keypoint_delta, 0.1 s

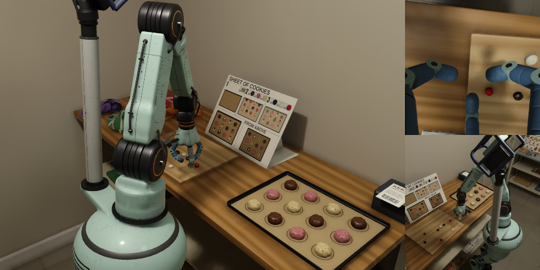R -69 719 1221, 0 100 -1, -24 1 97, 39, tips 0 -29 133, 23 13 133, -23 13 132. Base. Camera 797, -1 44 90, 100 2 0

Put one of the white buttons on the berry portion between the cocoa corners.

R464504539496500505498499497t500501500i500500500m500500500 B500500500
